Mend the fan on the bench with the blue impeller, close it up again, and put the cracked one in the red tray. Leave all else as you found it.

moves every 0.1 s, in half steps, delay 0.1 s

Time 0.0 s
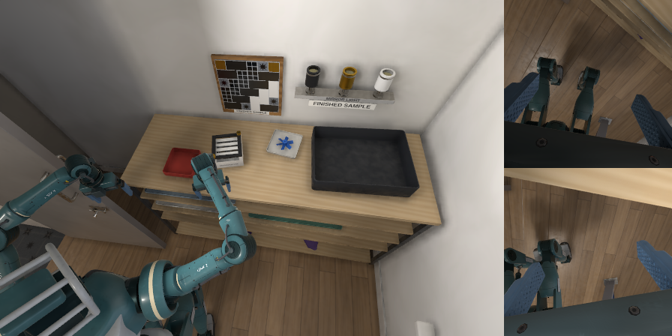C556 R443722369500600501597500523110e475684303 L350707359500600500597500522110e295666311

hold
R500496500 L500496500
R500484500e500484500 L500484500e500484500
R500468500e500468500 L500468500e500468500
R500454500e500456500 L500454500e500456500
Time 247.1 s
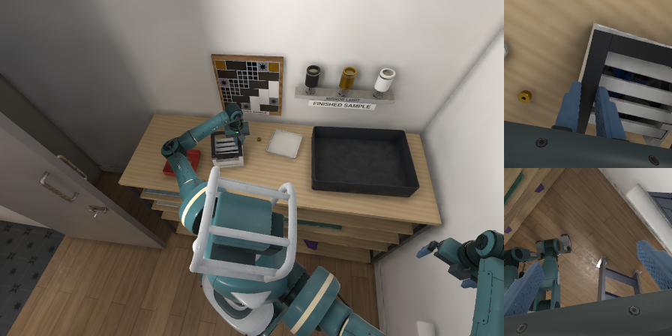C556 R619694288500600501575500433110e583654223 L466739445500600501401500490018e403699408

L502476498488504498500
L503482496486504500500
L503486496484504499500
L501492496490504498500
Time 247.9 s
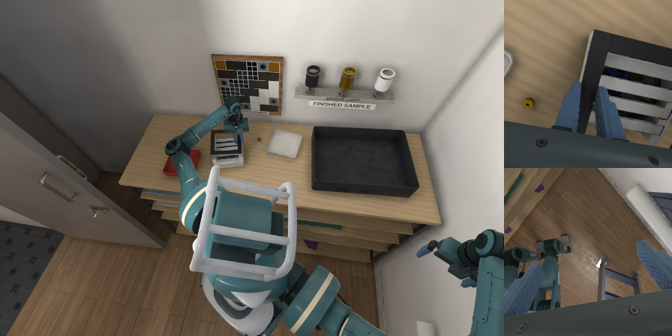C556 R619694288500600501575500433110e583654223 L467734444501599489400501493018e406700409

hold
L500502502501500496500
L500504502500500490500
L498508500500500486500
L498508500502498486500
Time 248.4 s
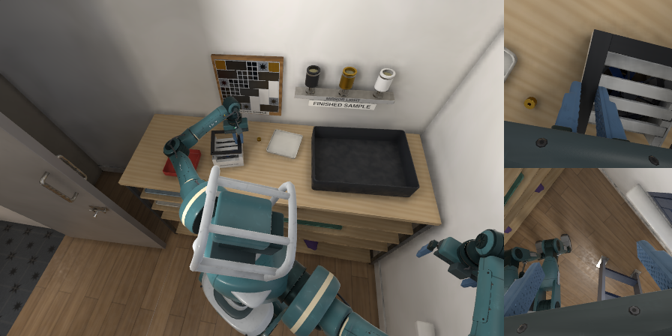C556 R619694288500600501575500433110e583654223 L467735445506599488400505493018e405699409

hold
L502502500501500496500
L502500500
hold
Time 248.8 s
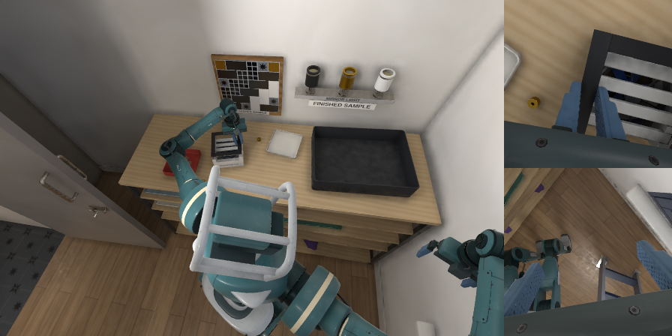C556 R619694288500600501575500433110e583654223 L467736444511599489401511493018e401699407

hold
L500502498
L500504498498502500500
L500506498
L500508500
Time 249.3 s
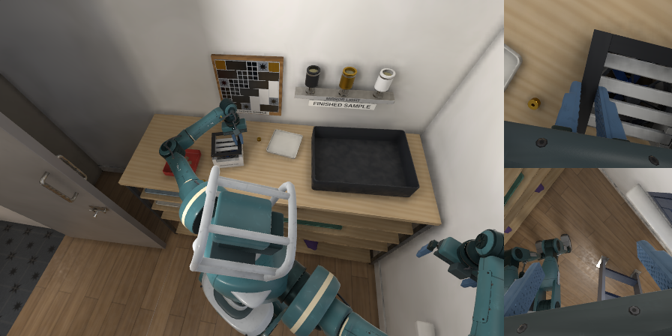C556 R619694288500600501575500433110e583654223 L467736444512599489401511494018e401699407

L500510500
L500512500
L500514500
L500514500
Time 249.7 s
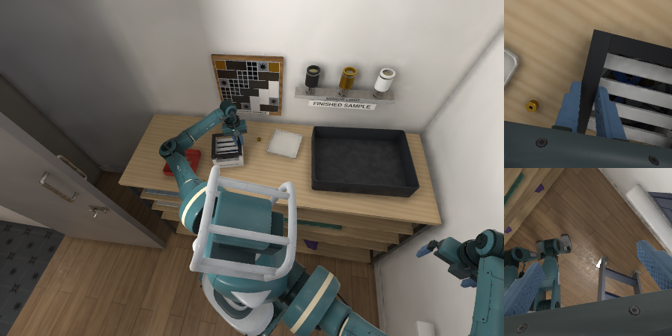C556 R619694288500600501575500433110e583654223 L467738444511599488401511494018e401699407

L500512500
L500510500
L500508500
hold
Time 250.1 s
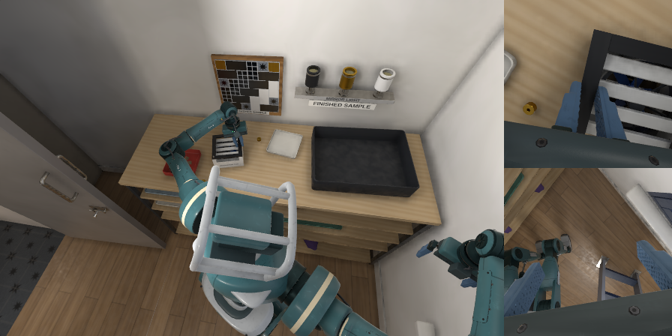C556 R619694288500600501575500433110e583654223 L467741444511599488401511494018e401699406

hold
L500502500
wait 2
L500502500500500498510
L500502500500500498508
hold
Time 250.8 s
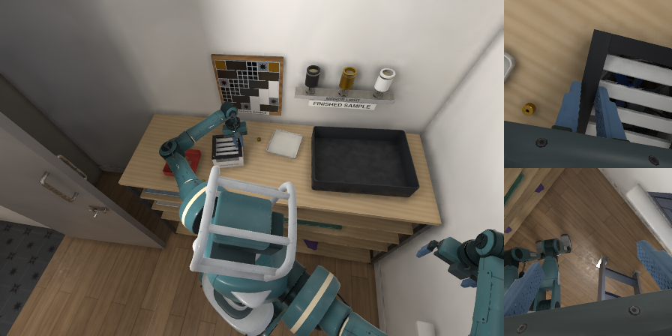C556 R619694288500600501575500433110e583654223 L467741444511599488401510494019e401699406

hold
L500488500
L500468500500498500500
L486458488500490502509
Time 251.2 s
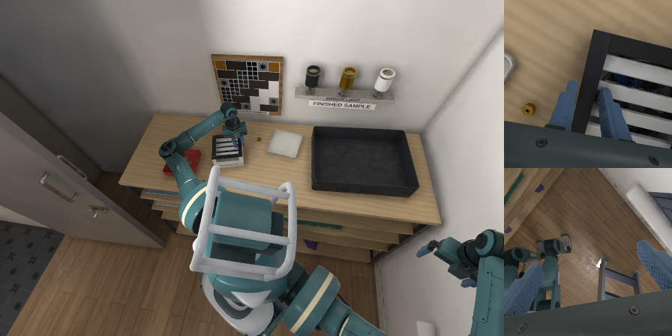C556 R619694288500600501575500433110e583654223 L466741444512599488401511494026e400699406

L459468467501476506500
L429482446500460510500
L409492433500448510500
L401500424502442510500
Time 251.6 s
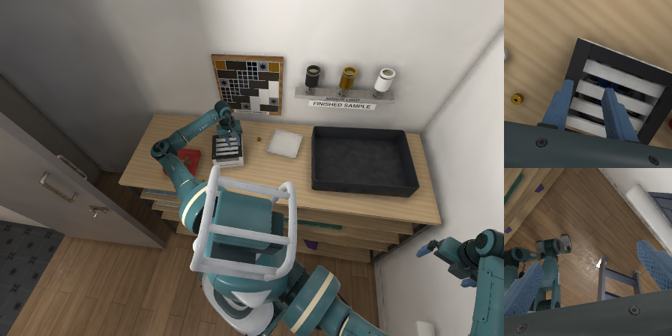C556 R619694288500600501575500433110e583654223 L459734438509599491403507478035e392693401

L397508421502440510500e424394389
L399516421502440510500e441406383
L399524423503440509500e456420380
L402538426503444509500
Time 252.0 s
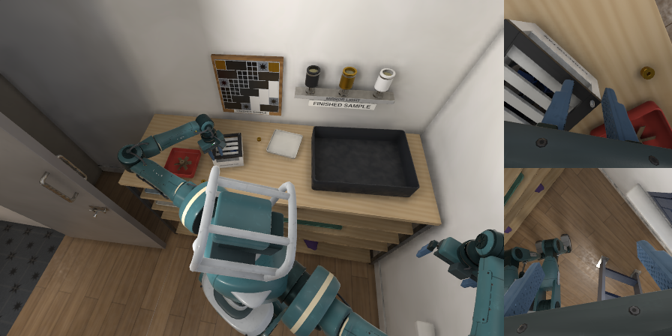C556 R619694288500600501574500433110e583654223 L438736423505600496420501440035e376672379

L408554431505448509500
L429564446503458507500
L458568469501476504500
L482554487500490502500
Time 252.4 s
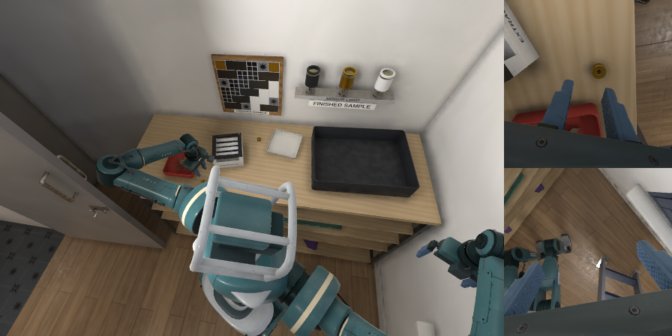C556 R619694288500600501575500433110e583654223 L420746409501600500448500415035e372660359

L493526495
hold
L500500500
hold
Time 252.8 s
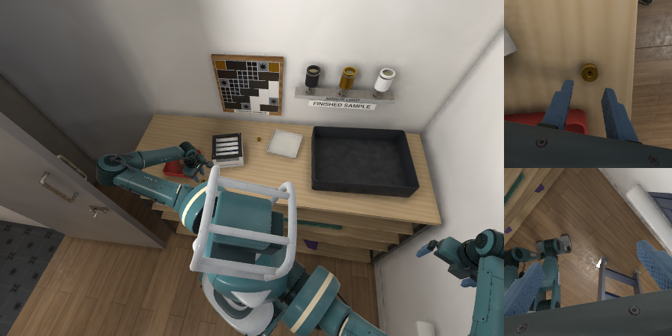C556 R619694288500600501575500433110e583654223 L417753407500600500452500412035e373659360

hold
hold
L500514500
L502530498
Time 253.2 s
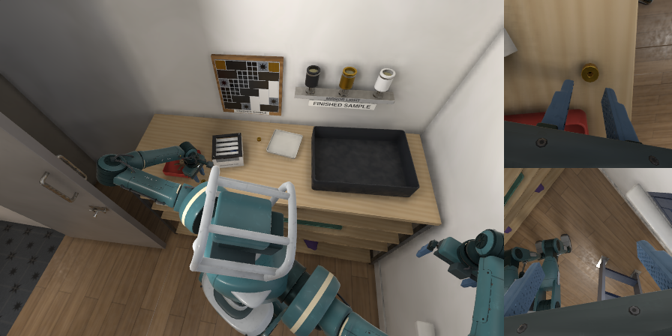C556 R619694288500600501575500433110e583654223 L417753407500600500452500412035e373660361

L509528495
L516516490
L513516492
L505522497
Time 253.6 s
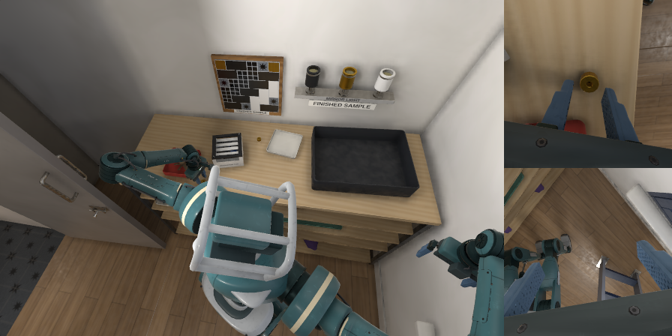C556 R619694288500600501575500433110e583654223 L419758406500600500452500412035e373661364

L500518500
L500510500502500500465
L500504500
L500502500500500500500
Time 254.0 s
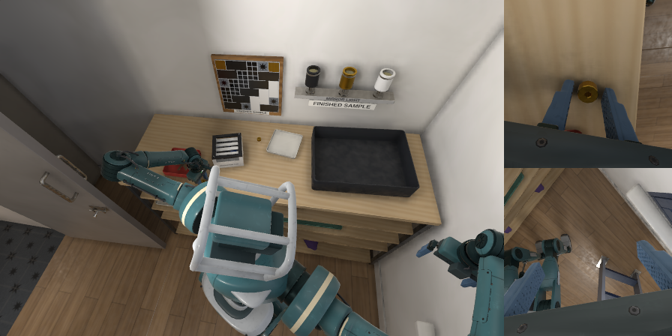C556 R619694288500600501575500433110e583654223 L420762406500600500452500412030e373662366

hold
hold
L502480502500498500500e496500487
L505456507500494500500e494496477
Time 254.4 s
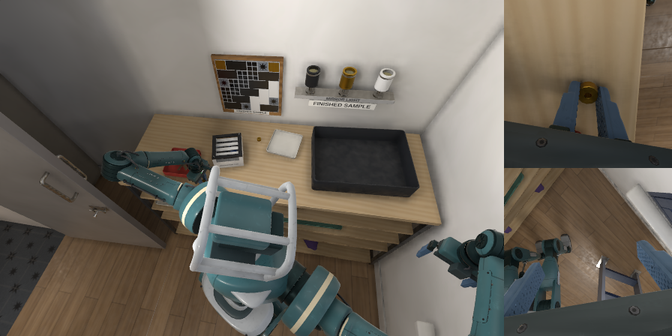C556 R619694288500600501575500433110e583654223 L420762405500600500452500412021e373662366

L513432520500480500500
L525418534500462500500
L537416550500444500500
L545422562500434498500
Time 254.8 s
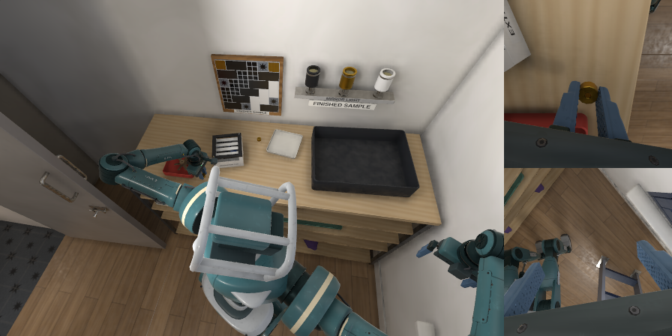C556 R619694288500600501575500433110e583654223 L422749409499600500465500406020e373661363

L548432566500430498500
L548442566500430500500e518532568
L542464557500438500500e518538564
L533486546500450500500
